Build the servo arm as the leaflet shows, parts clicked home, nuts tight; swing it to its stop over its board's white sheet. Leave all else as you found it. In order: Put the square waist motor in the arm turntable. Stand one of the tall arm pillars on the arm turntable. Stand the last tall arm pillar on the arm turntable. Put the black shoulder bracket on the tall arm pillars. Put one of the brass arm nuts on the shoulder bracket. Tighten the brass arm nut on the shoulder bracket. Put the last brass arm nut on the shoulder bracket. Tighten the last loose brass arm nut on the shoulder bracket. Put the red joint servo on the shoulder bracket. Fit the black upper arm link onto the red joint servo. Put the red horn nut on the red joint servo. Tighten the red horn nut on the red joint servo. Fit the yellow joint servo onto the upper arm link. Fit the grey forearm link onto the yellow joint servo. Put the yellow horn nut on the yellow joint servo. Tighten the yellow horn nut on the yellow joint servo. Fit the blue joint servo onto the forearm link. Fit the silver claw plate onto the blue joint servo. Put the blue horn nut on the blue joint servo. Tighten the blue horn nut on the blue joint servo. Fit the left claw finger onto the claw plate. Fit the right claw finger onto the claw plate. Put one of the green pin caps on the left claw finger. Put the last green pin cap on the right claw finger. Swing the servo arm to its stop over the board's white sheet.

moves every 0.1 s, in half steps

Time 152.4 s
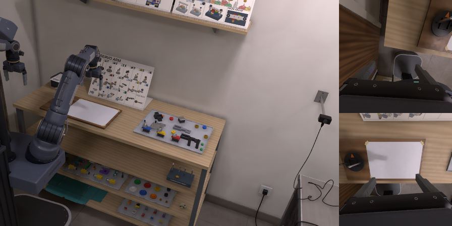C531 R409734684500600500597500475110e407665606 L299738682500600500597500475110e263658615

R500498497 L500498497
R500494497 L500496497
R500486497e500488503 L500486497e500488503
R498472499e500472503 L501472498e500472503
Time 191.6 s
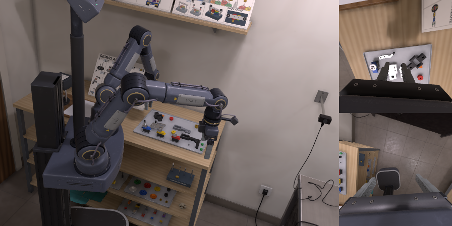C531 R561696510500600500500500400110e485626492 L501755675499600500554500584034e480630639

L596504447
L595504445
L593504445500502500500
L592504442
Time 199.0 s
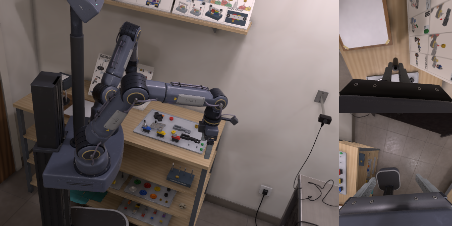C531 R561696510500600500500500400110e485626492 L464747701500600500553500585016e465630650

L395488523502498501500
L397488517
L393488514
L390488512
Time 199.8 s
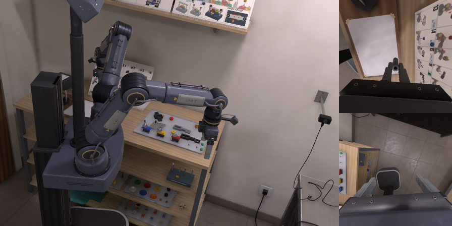C531 R561696510500600500500500400110e485627493 L418743707500600500551500586016e453633659

L394488497
L391488495500498500500
L393488491
L394488487
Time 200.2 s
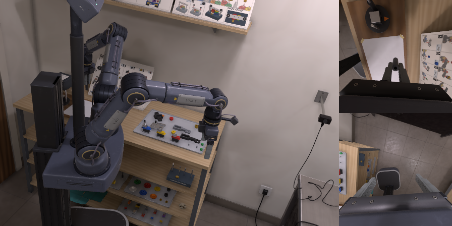C531 R561696510500600500500500400110e485627493 L398741707500600500551500586016e446638666

L395488485502498501500
L395488485
L399490483
L419502484
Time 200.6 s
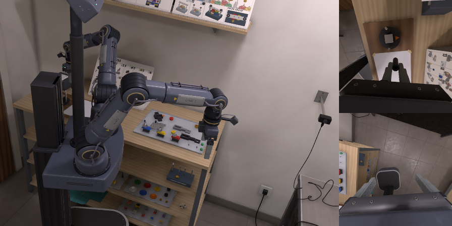C531 R561696510500600500500500400110e485627493 L376738704500600500550500587016e435645671

L440512487
L470516493
L491512496
L500506497
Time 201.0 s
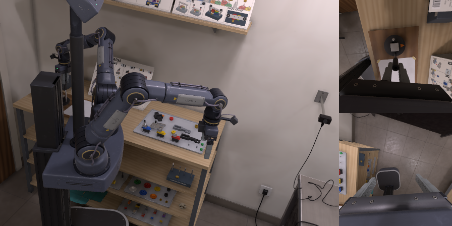C531 R561696510500600500500500400110e485627493 L365741702500600500550500587016e430649673

hold
L500500500
hold
hold
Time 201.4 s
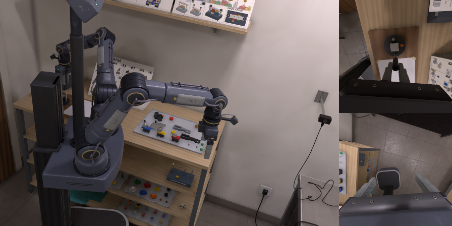C531 R561696510500600500500500400110e485627493 L365742702500600500550500587016e430649674

hold
L500498497
hold
L500498497
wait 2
L500500497
L500504497
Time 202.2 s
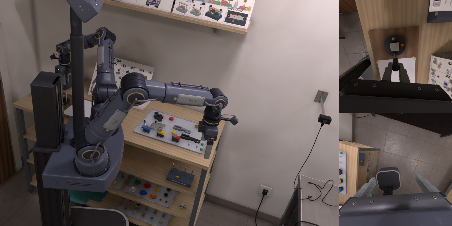C531 R561696510500600500500500400110e485627493 L365742702500600500550500587016e430649673

L500506497
L500508497
L500508497
L500506497
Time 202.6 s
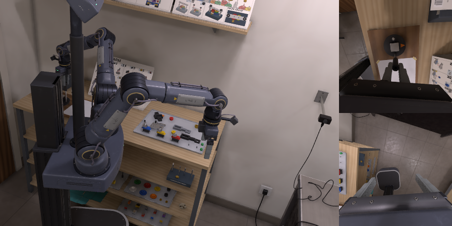C531 R561696510500600500500500400110e485627493 L366744702500600500550500587016e430650674

L500504497
L500504497
L500504497
hold
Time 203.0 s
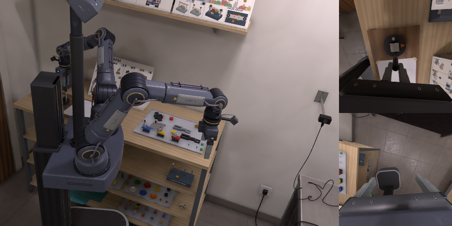C531 R561696510500600500500500400110e485627493 L366745702499600500550500587016e429650674

hold
hold
L498516499
L498534499
L498542499
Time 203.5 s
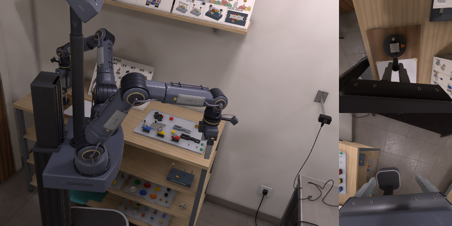C531 R561696510500600500500500400110e485627493 L365747702500600500550500587017e429652675

L498542499
L500540497
L500538497
L498538499
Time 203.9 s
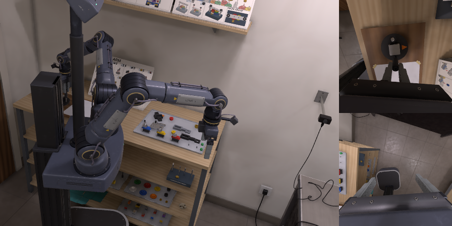C531 R561696510500600500500500400110e485627493 L366757702499600500550500587016e427656678

L498538499
L498526499
L500512497
L500506497
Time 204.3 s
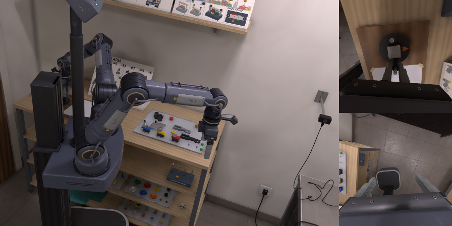C531 R561696510500600500500500400110e485627493 L366763702500600500550500587016e425660679

L500504497
L498502499
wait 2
L500500497500500500515
L500500497500500500509
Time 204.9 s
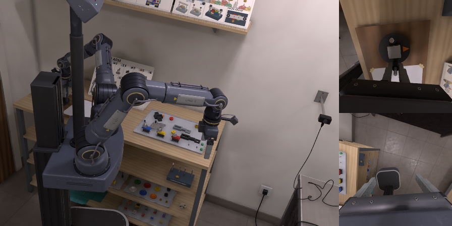C531 R561696510500600500500500400110e485627493 L366764702500600500550500587016e425660680

hold
hold
L498498499
hold
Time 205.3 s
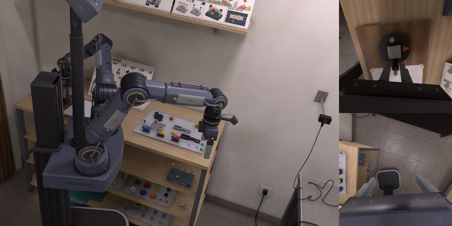C531 R561696510500600500500500400110e485627493 L366764702500600500550500587025e425660680

L498486499
L498464499
L500448497
L500446497
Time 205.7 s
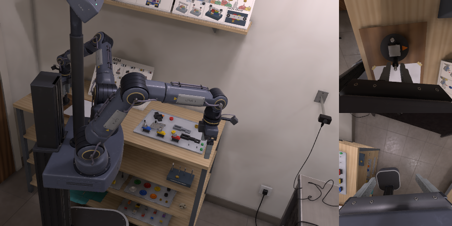C531 R561696510500600500500500400110e485627493 L365759702500600500550500587025e427657678

L507448498500498500500
L521454499500496500500
L548472496500492500540
L578494494498488499540
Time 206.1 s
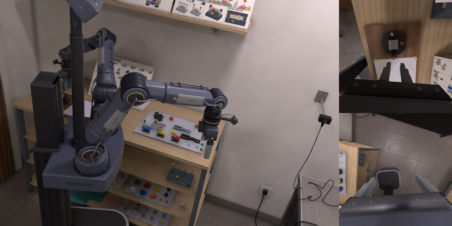C531 R561696510500600500500500400110e485627493 L369749702499600500548500588025e432649674

L596508493498486499540
L603514493500484500540
L608516494500482500540
L610516494500482500540
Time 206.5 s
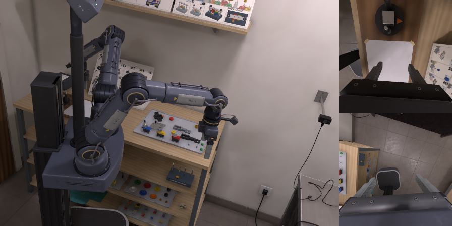C531 R561696510500600500500500400110e485627493 L390751701499600500537500593071e445643670

L608514494500484500532
L609514493501484498500
L607514491501484498500
L608514494498482499500
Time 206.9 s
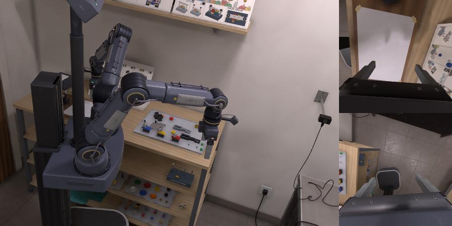C531 R561696510500600500500500400110e485627493 L417755699499600501524500597110e455637664

L608516494498482499500
L606516493500484500500
L605514495501484498500
L608514494501482498500
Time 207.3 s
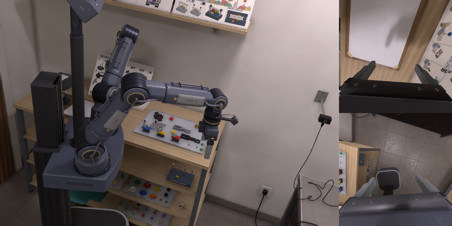C531 R561696510500600500500500400110e485627493 L441759698500600500511500599110e465636659

L609516493500482500500
L609514493500484500500
L605514495500484500500
L608514494501482498500
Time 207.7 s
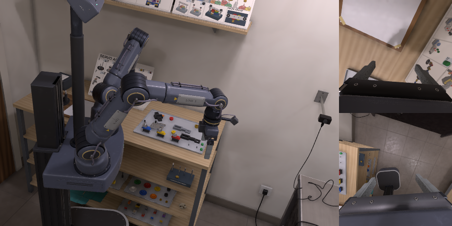C531 R561696510500600500500500400110e485626493 L465762697499600500498500600110e478639655

L609516495500482497500
L608514494500482497500
L608514494500484500500
L608516494500484500500
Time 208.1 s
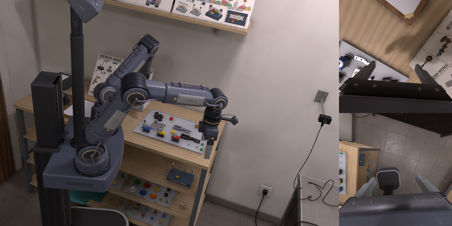C531 R561696510500600500500500400110e485626492 L486765696500600500486500599110e492644649

L605516495501484498500
L606516493501484498500
L590520494500484500500
L571526496500488500500
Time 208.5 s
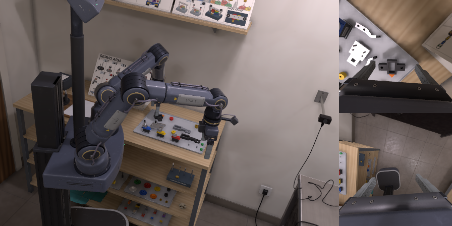C531 R561696510500600500500500400110e485626492 L512770695499600500473500596110e505653643

L545526497501494498500
L517518498
L500508500
hold
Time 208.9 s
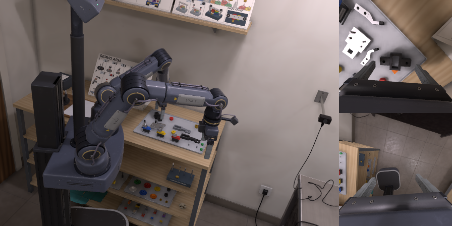C531 R561696510500600500500500400110e485626492 L518775695499600500470500595110e508658642

L498500499
hold
hold
L494502498500496500500
L492506497
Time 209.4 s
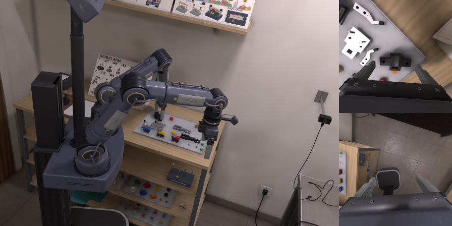C531 R561696510500600500500500400110e485626492 L517775694500600500469500595110e508658643

L495516496
L497524498
L498522499
L497512500
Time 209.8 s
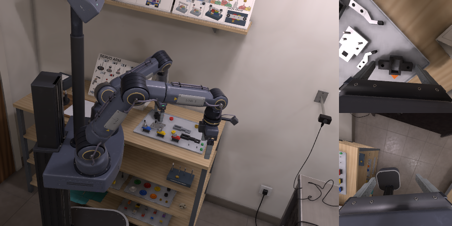C531 R561696510500600500500500400110e485626492 L517779694499600500468500595110e509661644

L498504499
hold
L500498497500498500500
L498498499500498500471
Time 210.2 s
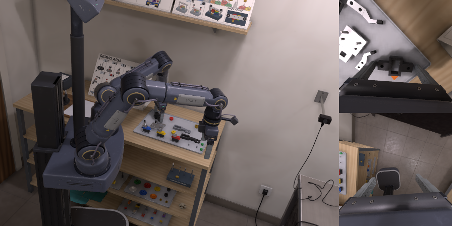C531 R561696510500600500500500400110e485626492 L517781694499600500468500595110e509662644

hold
hold
hold
hold
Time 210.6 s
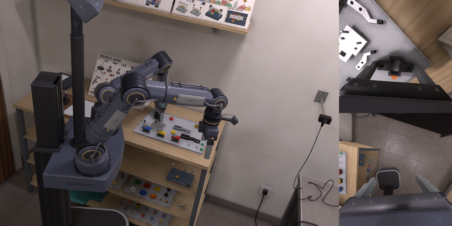C531 R561696510500600500500500400110e485626492 L517781694499600500468500595094e509662644

hold
hold
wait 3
L498494499
L498486499
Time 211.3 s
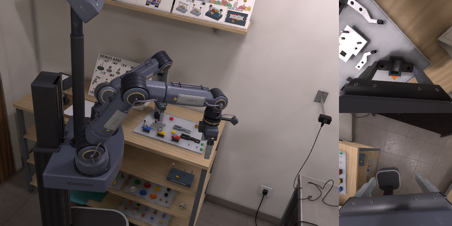C531 R561696510500600500500500400110e485626492 L517780694499600500468500595094e509662644

L494464498
L483448499500498500500
L453452502500492500500
L422468503500488500500
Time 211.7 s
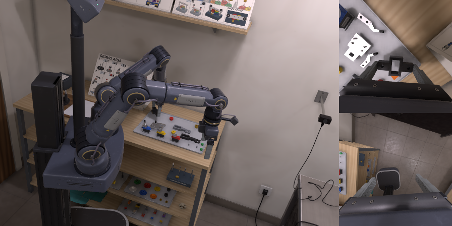C531 R561696510500600500500500400110e485626492 L512772695500600500465500594094e506654643

L402480506500484500500
L394480504500482500500
L389480503500482500500
L390480506500482500500
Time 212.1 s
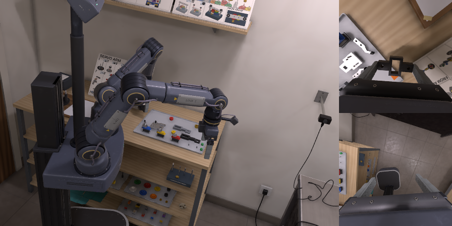C531 R561696510500600500500500400110e485626492 L490767696500600500454500589094e495647648

L390480506500482500500
L388480505499482502500
L388480505499482502500
L390480506500484500500
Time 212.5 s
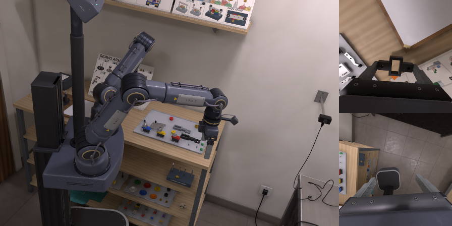C531 R561696510500600500500500400110e485626492 L463763698500600500441500581094e484642654

L391478505500484500500
L389478503500482500500
L390480506500482500500
L392480506500482500500
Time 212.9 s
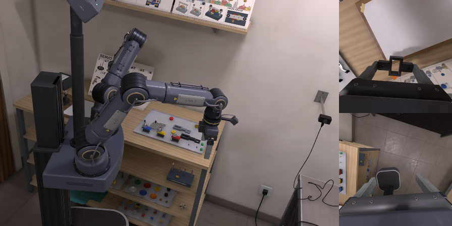C531 R561696510500600500500500400110e485626492 L440759699500600500431500572094e473641660

L391480505500482500500
L388480505502482501500
L388480505502482501500
L388480505499482502500
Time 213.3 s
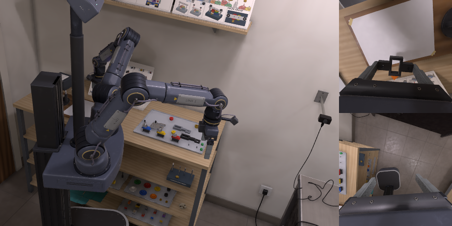C531 R561696510500600500500500400110e485627493 L416755701500600500421500562094e464643666

L390480506499482502500
L391480505500482500500
L389480503502482501500
L390480506502482501500
